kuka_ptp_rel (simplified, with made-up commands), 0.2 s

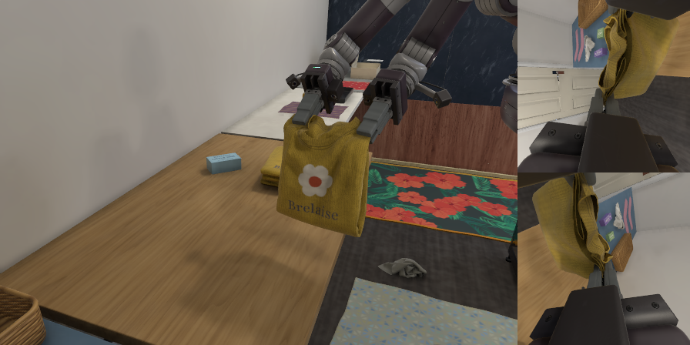R joints -15 53 4 81 -88 -43 -35, 602 113 281, 32 79 -53, 24 47 85, 8. L joints -30 27 27 100 104 -61 -118, 480 169 282, 43 73 -53, -24 -47 -85, 8. Torso joints 799. Base. Camera 557 879 504, 16 -90 -40, -99 -17 0

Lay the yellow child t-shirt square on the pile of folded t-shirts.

R: PTP_REL {A1 0.02, A2 -0.06, A3 0.03, A4 0.07, A5 0.04, A6 -0.03, A7 -0.07}
R: GRIP(4.0)
L: PTP_REL {A1 -0.05, A2 -0.01, A3 0.00, A4 0.01, A5 0.03, A6 -0.04, A7 0.01}
L: GRIP(5.0)
SET_base({forward 12.5, left -61.4, turn_left 2.48})
